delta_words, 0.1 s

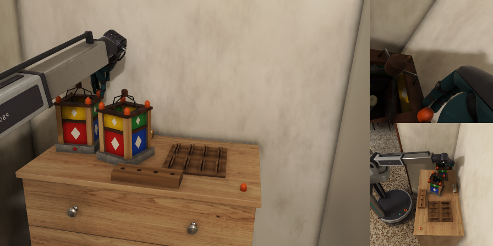R -324 334 1316, 0 100 1, -63 -1 78, 23, tips 14 28 122, 24 66 123, 7 66 123, -8 29 67, -17 31 60. Base. Camera 1492, 1 33 95, 100 -3 0

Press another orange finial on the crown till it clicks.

R up 2 away 1t501500500i500500500m500501500r499501506l500501508
